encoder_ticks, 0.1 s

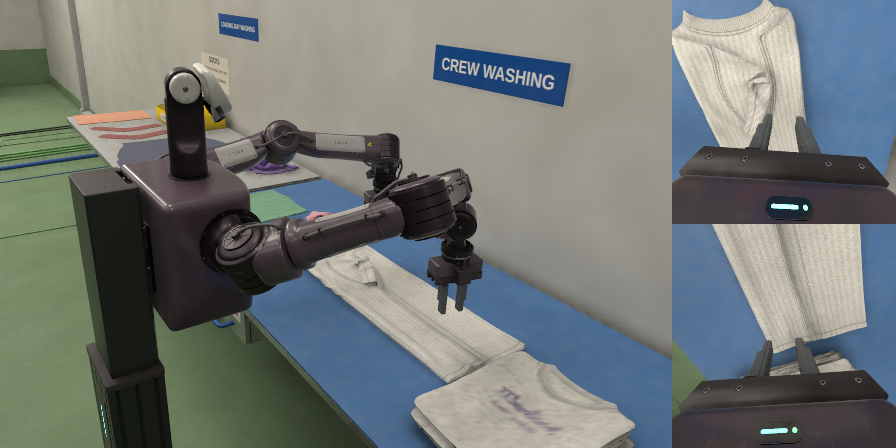R joints 120 39 -125 89 -75 23 61, 541 -262 962, 0 0 -100, 96 -27 0, 32. L joints 106 -1 -140 32 -70 49 21, 684 157 962, 5 0 -100, 96 -27 5, 32. Torso joints 688. Base. Camera -306 -1031 1629, 52 76 -39, 83 -56 2
3413,2497,625,3055,1190,2306,2738,32,3250,2032,451,2417,1247,2604,2288,32,688,0,0,2048

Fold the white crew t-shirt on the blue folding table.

3413,2497,625,3055,1190,2306,2738,32,3250,2032,450,2416,1247,2604,2288,32,688,0,-1,2047
